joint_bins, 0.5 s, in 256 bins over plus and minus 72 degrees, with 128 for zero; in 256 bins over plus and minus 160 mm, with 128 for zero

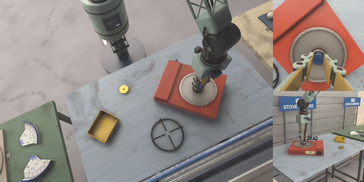R joints -16 48 89 0 43 -163, 863 237 128, 0 0 -100, 3 100 0, 29. Torso joints 149. Camera 1117 -103 943, -41 4 -91, 40 91 -14

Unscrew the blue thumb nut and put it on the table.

128 128 128 129 129 127 24 128
